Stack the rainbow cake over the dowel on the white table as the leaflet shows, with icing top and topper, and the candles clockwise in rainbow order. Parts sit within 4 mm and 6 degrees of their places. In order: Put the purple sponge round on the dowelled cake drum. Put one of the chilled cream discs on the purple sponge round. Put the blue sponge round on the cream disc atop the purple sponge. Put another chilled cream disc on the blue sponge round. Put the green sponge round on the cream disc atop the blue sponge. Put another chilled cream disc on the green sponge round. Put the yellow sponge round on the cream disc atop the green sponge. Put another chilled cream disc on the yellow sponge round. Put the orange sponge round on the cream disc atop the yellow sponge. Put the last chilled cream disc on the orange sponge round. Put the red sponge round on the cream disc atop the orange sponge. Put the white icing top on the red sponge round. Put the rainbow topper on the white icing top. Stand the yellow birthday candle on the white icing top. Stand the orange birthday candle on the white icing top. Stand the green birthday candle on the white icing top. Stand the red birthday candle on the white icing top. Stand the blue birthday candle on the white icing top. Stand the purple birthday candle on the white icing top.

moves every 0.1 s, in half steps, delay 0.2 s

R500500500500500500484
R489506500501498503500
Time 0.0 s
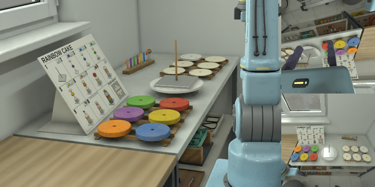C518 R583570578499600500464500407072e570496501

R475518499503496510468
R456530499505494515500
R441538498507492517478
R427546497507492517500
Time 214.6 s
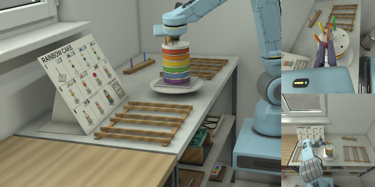C518 R530579666505538593600500495008e601524623

hold
hold
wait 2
R503496491
R505492481
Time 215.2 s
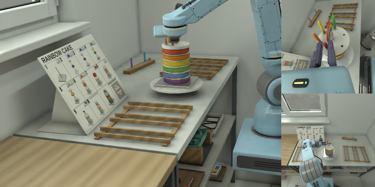C518 R530579666505538592600500495015e601524623

R504488472
R497488467498498499500
R478494473491492497500
R459502485484486492500
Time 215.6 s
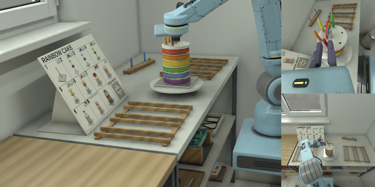C518 R530577660503539592600500497015e603524622

R440512506474476489500
R428520523469468487500
R415526546471464485500
R407534562478464485500
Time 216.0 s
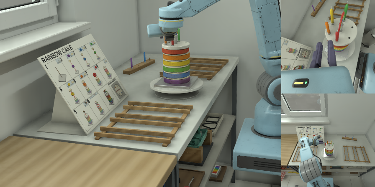C518 R516580662491557582598492517015e599525623

R418538581481470487500
R427540595484474490500
R442538607487480495500
R454536609487484500500
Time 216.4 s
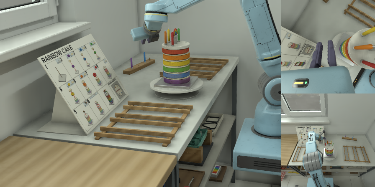C518 R499588681480568570591487538015e587528628

R462534616488486504500
R470532619491486507500
R479528622492488510500
R487528623494488511500
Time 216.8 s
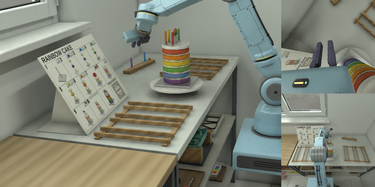C518 R492594702472572563588492547015e578533640

R497528625498488512500
R504532623500490513500
R515536623502490513500
R523538619506488513500
